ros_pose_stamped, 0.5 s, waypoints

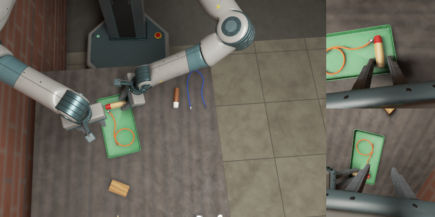R 692 -41 984, 0 0 -100, 29 -96 0, 60. L 558 43 821, 9 -41 -91, -98 -22 0, 40. Camera 913 190 2003, -27 2 -96, 2 100 1
right_pose: {position: {x: 0.6916, y: -0.0413, z: 0.9841}, orientation: {x: 0.989, y: 0.146, z: 0.001, w: 0.000}}
right_gripper: {position: 0.0605}
left_pose: {position: {x: 0.5578, y: 0.0431, z: 0.8207}, orientation: {x: 0.763, y: -0.609, z: 0.169, w: 0.136}}
left_gripper: {position: 0.0396}

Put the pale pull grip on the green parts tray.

right_pose: {position: {x: 0.6915, y: -0.0411, z: 0.9842}, orientation: {x: 0.989, y: 0.146, z: 0.001, w: 0.000}}
left_pose: {position: {x: 0.5529, y: 0.0619, z: 0.8903}, orientation: {x: 0.764, y: -0.608, z: 0.169, w: 0.136}}
left_gripper: {position: 0.0516}
